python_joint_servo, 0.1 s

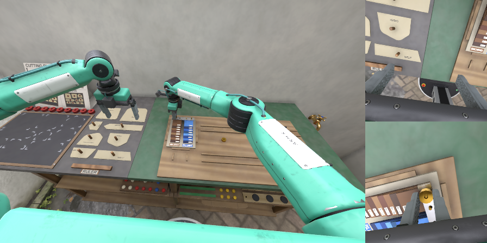R joints 81 -8 -94 42 -94 81 -35, 711 99 892, 0 0 -100, 100 -7 0, 23. L joints 91 59 -81 116 95 -99 58, 509 286 1073, 0 0 -100, 0 -100 0, 110. Torso joints 658. Base. Camera 136 9 1450, 69 5 -72, 7 -100 0
right.servo_j([1.421, -0.141, -1.642, 0.736, -1.637, 1.421, -0.613])
right.gripper.move(0.023)
left.servo_j([1.592, 1.030, -1.413, 2.033, 1.657, -1.723, 1.010])
left.gripper.move(0.110)
torso.move(0.658)
base.move(0.000, 0.000, 0.000)

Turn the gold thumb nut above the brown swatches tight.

right.servo_j([1.407, -0.139, -1.607, 0.738, -1.674, 1.438, -0.119])
right.gripper.move(0.012)
left.servo_j([1.593, 1.030, -1.413, 2.033, 1.658, -1.724, 1.011])
